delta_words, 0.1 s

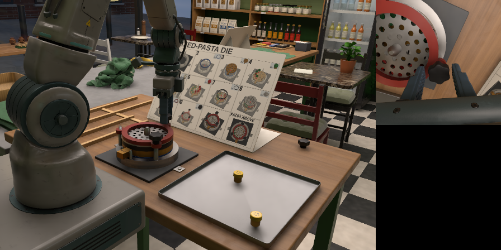R -49 337 929, 0 100 0, 20 0 98, 41. Base. Camera 437, 1 36 93, 100 -3 0

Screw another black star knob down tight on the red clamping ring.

R right 0 ccw 21 B500500500
